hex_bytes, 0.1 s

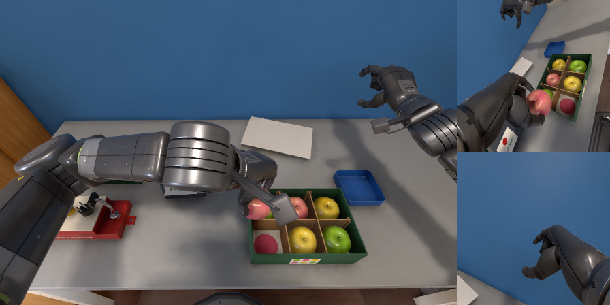R 359 311 506, -8 62 78, -6 -79 61, 39, tips 15 10 125, 15 84 125, 6 44 74, -10 40 66, -21 39 59. L 55 376 212, 6 100 -5, -65 0 -76, 40, tips 15 -9 124, 15 -82 126, 6 -45 63, -10 -42 56, -22 -42 51. Base. Head 0 46. Camera 572, 0 75 66, 100 0 0

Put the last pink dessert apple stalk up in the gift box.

7FB7FE7FE80080080099180080080080080080080080080080080080080080080089D7E68C57FF804849BDD800800800800800800800800800800800800800800800800800800800800
